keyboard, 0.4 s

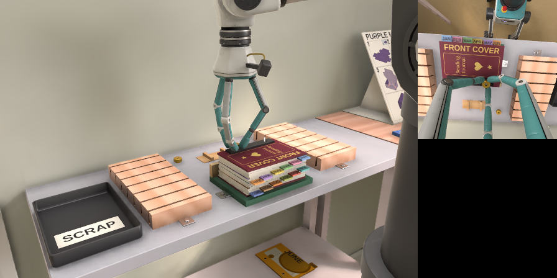R 48 279 706, 0 100 0, -100 0 -9, 15, tips 0 -14 197, 9 1 197, -15 11 200. Base. Camera 1144, -1 35 94, 100 2 0

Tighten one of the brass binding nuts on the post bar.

> q45 x15 index -1 1 0 middle 1 0 -1
